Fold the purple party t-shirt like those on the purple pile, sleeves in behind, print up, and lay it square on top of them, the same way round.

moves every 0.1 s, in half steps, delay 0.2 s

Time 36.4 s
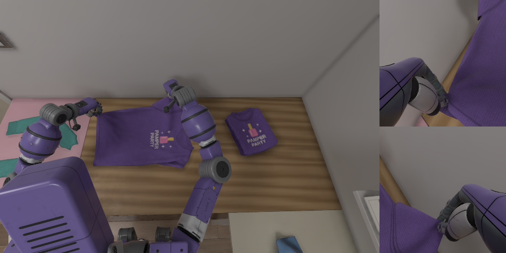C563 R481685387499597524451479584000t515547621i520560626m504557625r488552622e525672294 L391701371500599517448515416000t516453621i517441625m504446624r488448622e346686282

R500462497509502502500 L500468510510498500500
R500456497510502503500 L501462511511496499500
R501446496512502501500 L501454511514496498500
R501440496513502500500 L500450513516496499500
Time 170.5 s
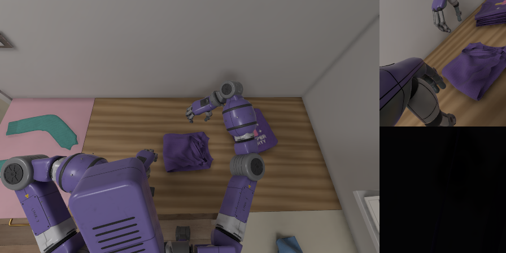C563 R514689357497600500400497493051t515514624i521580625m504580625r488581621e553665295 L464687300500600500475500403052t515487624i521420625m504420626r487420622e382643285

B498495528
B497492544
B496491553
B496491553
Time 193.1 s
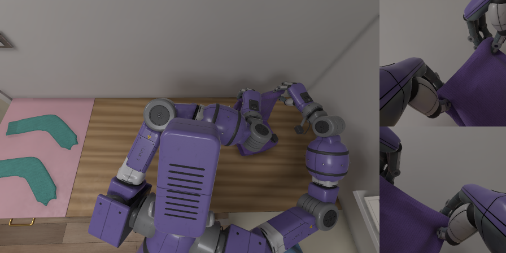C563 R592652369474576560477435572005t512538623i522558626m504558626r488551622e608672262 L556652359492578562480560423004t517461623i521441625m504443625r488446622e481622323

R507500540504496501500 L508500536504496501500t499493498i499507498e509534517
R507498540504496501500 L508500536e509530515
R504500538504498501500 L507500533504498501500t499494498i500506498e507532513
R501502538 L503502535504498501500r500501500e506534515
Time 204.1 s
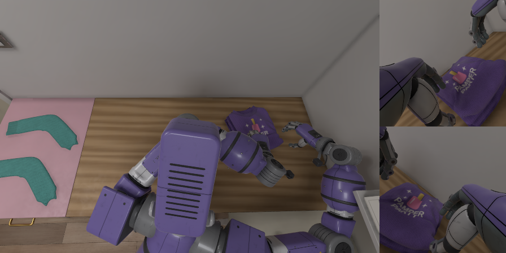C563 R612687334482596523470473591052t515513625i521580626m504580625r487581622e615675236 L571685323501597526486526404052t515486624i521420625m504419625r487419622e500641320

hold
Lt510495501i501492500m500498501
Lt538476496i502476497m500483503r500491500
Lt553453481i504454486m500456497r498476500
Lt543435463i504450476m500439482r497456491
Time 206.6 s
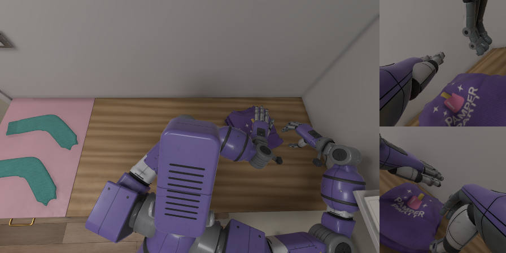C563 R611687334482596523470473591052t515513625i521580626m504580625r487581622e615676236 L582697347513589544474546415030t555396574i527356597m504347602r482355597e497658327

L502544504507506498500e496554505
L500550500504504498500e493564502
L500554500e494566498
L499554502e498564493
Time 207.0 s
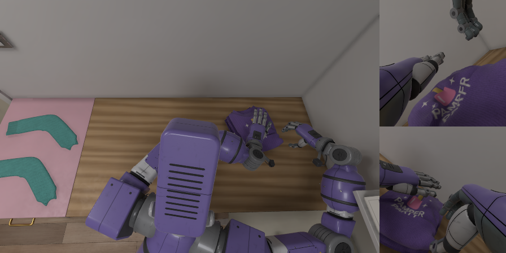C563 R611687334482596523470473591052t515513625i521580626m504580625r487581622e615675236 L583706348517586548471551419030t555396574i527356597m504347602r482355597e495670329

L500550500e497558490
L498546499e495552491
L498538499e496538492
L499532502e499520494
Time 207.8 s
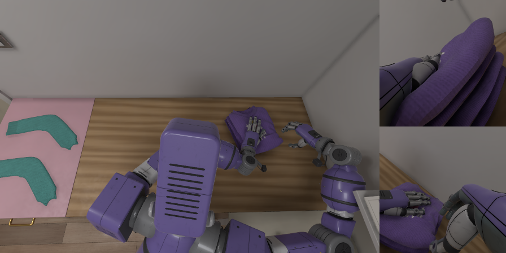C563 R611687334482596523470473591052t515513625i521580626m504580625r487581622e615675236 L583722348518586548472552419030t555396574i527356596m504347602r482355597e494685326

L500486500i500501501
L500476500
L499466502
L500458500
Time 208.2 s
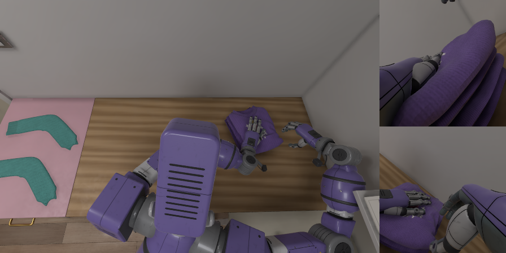C563 R611687334482596523470473591052t515513625i521580626m504580625r487581622e615676236 L583720348518586548471551419030t555396574i527357597m504347602r482355597e494684327

L500454500
L500454500e501472506
L500454500e501470506
L500456500
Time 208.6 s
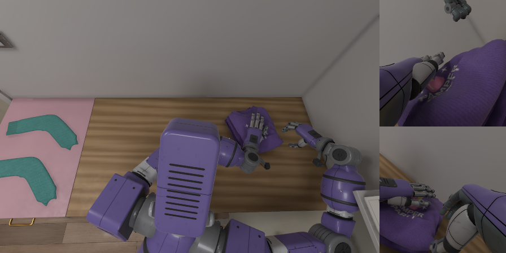C563 R611687334482596523470473591052t515513625i521580626m504580625r487581622e615676236 L582710348518586548472552419030t555396574i527357597m504347602r482355597e494679328

L498460499
L498468499
L500474500
L500484500
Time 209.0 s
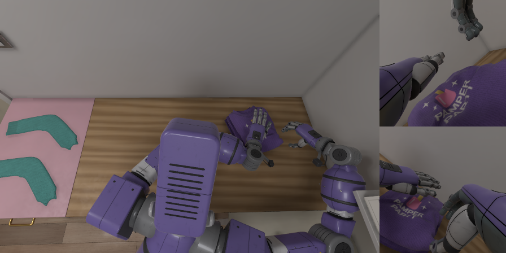C563 R611687334482596523470473591052t515513625i521580626m504580625r487581622e615675236 L582701348518586548472551419030t555396574i527357597m504347602r482355597e494675329

hold
hold
hold
Ri500501500m500501500 L491500505
Rt500498500i500502500m500502500r500502500 L481502511
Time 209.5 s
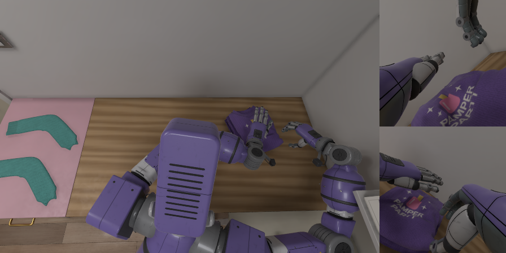C563 R611687334482596523470473591052t515513625i521580626m504580625r487581622e615675236 L582699348518586548471552419030t555396574i527357597m504347602r482355597e494674329

L473504515
Rt500498500i500502500m500502500r500502500 L468506518500502500500e469496521
Rt500498500m500502500r500502500 L465512519e463500522
Rt500497500i500502500m500503500r500502500 L465516519500502500500
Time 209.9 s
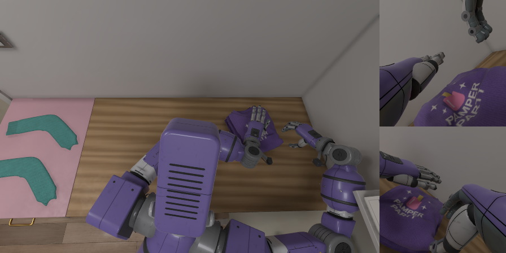C563 R611687334482596523470473591055t515512625i521582626m504582625r487583622e615675236 L578700351518586548471552419030t555396574i527357597m504347602r482355597e489674332

Ri500502500r500503500 L469520517
Rt500497500i500503500m500503500 L477524513500502500500
Rt500497500i500503500m500503500r500503500 L485528509
Rt500497500i500503500m500503500 L491530505499502502500
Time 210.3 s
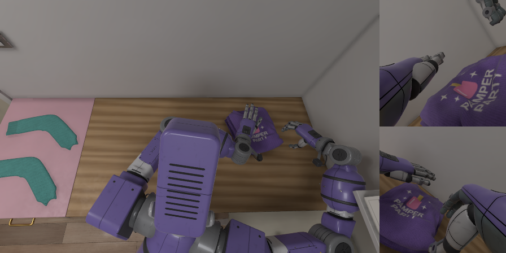C563 R611687334482596523470473591060t515509625i521584626m504585625r487585622e615675236 L571704355519586548470552420030t555396574i527357597m504347602r482355597e482677336

Rt500497500i500503500m500503500r500503500 L496536502
Rt500497500i500503500m500503500r500503500 L500542500e497518498
Rt500496500i500504500m500504500r500504500 L500540500e500516497
L498538499e501518496
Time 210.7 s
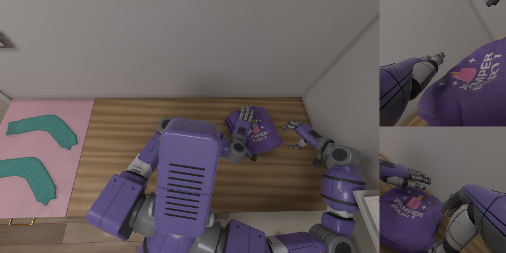C563 R611687334482596523470473591067t515506625i521588626m504588625r487588622e615675236 L570711356519586548469551420030t555396574i527357597m504347602r482355597e480681336

Rt500496500i500504500m500504500r500504500 L500534500e501518496
Rt500496500i500503500r500504500 L500530500e501514496
Rt500496500i500504500m500504500r500504500 L498526499
Rt500497500i500503500m500503500r500503500 L501518498
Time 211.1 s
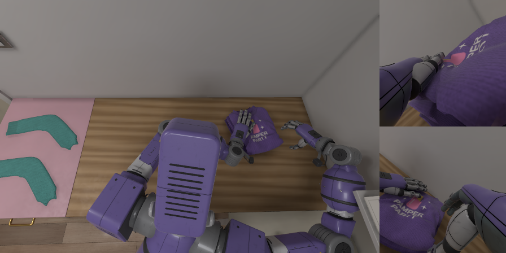C563 R611687334482596523470473591076t515501625i521592626m504593625r487593622e615675236 L570719356518586548469551420030t555396574i527357597m504347602r482355597e480685335

Rt500497500i500504500m500504500r500503500
Rt500496500i500504500m500504500r500504500
L498492499
Rt500497500i500503500m500503500r500504500 L498480499
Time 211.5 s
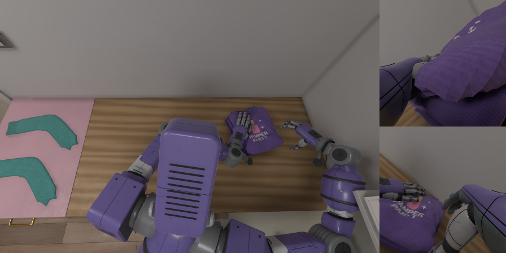C563 R611687334482596523470473591085t515497625i521597626m504597625r487597622e615675236 L570722356519586548469551420029t555396574i527357597m504347602r482355597e480686335

Rt500498500m500503500 L500468500t501500500
Rt500497500i500503500m500504500r500504499 L500458500
L500450500e500470507
Rt501497499i500502499m500503500r500503500 L500446500t499500500e500468507
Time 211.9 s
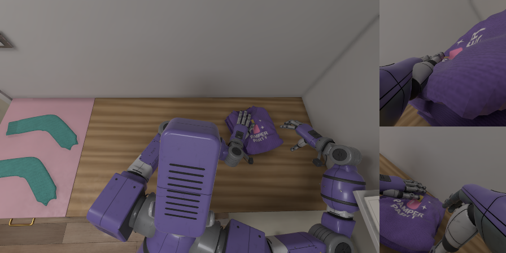C563 R611687334482596523470473591093t515493625i521601626m504601626r487601622e615675236 L570717356519586547469551420030t556396574i527357597m504347602r482355597e480683335

L500446500e501470506
Rt500498500i500504499 L498448499e501472506
Rt500498500m501502500r500501500 L497452500e499474504
L500454500
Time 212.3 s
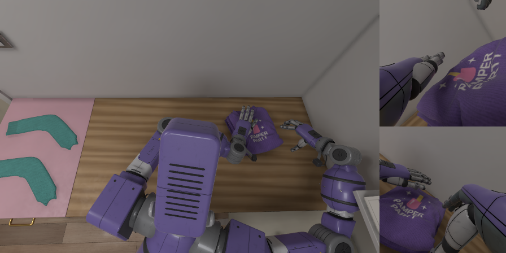C563 R611687334482596523470473591096t515490624i521600626m503604626r487605622e615675236 L570706356519586548469551420029t555396574i527357597m504347602r482355597e481676337

Rt500499500i500503499r500502500 L500462500
L500472500
Rt500499500 L500484500
hold
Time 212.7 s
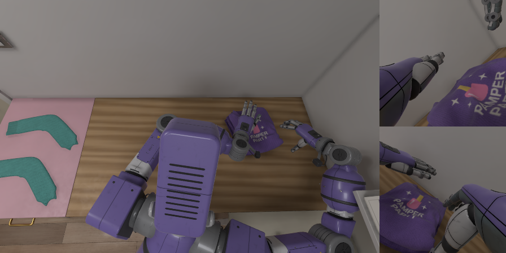C563 R611687334482596523470473591096t515488623i521604625m504606626r487607622e615675236 L570697356519586548469551420030t555396574i527357597m504347602r482355597e481672337

hold
hold
B498501501
B493505504
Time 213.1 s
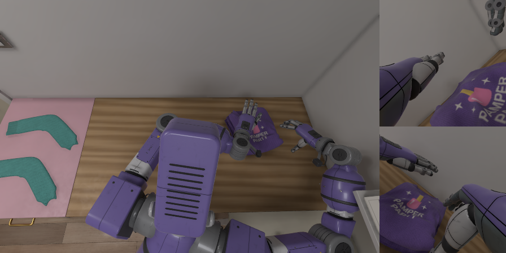C563 R611687334482596523470473591096t515488623i521605624m504606626r487607622e615675236 L570696356519586548469551420030t555396574i527357597m504347602r482355597e481672337

B486511508
B479516512
B472521516
B466525519
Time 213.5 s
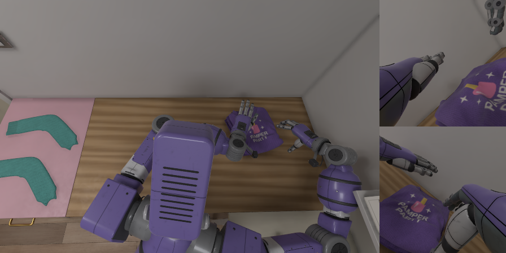C563 R603687333481596522468473591096t515488623i521605624m504606626r487607622e609675235 L561696354517586548471551419030t555396574i527357597m504347602r482355597e473672333

B461528522
B458531524
B454533526
B452535527
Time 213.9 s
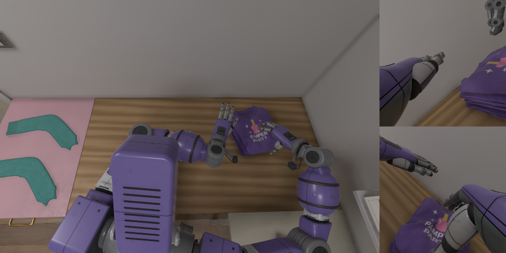C563 R579687330480596521462473588096t515488623i521605624m504606626r487607622e591675232 L536696348514586549476551418030t555396574i527357597m504347602r482355597e449672321

B451535528
B452535528
B455533526
B457531524
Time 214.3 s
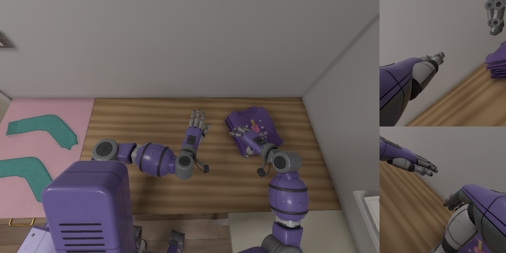C563 R548687323478596519455473585096t515488623i521605624m504606626r487607622e568675227 L503696337510586550483551416030t555396574i527357597m504347602r482355597e419672304

B461528522
R500500500 B465525520
L500500500 B471521517
B478516513
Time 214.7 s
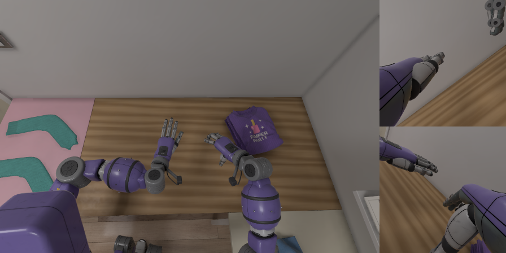C563 R523687315477596518449473582096t515488623i521605624m504606626r487607622e550675221 L477696327507586551489551415030t555396574i527357597m504347602r482355597e396672287

B485511509
B492506505
hold
hold
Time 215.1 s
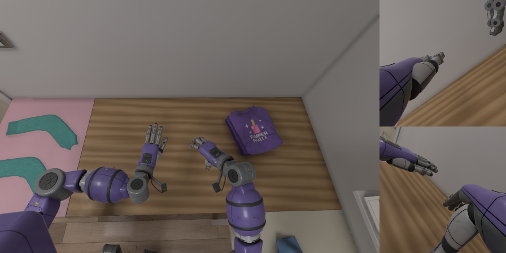C563 R512687312477596517447473580096t515488623i521605624m504606626r487607622e542675218 L467696322505586551491551415030t555396574i527357597m504347602r482355597e386672280

hold
hold
hold
hold
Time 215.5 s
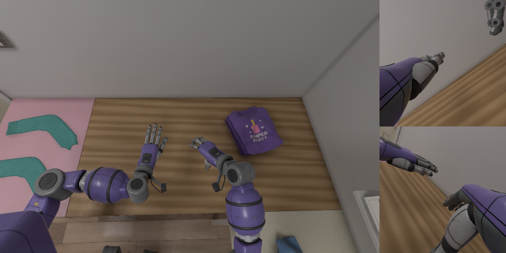C563 R513687312477596517447473580096t515488623i521605624m504606626r487607622e542675218 L467696322505586551491551415030t555396574i527357597m504347602r482355597e386672280

hold
hold
hold
hold
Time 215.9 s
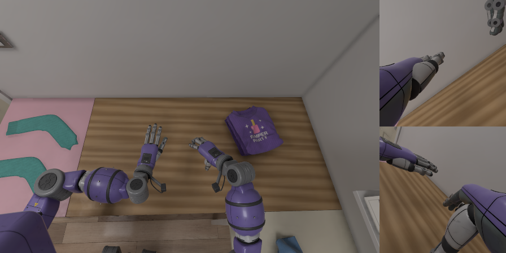C563 R513687312477596517447473580096t515488623i521605624m504606626r487607622e542675218 L467696322505586551491551415030t555396574i527357597m504347602r482355597e386672280

hold
hold
hold
hold
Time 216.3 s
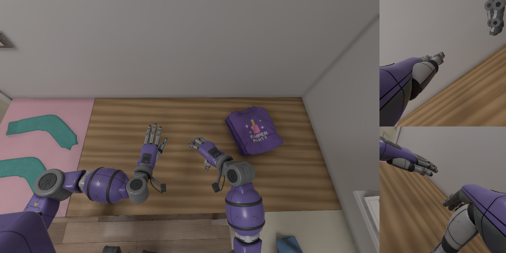C563 R513687312477596517447473580096t515488623i521605624m504606626r487607622e542675218 L467696322505586551491551415030t555396574i527357597m504347602r482355597e386672280

done
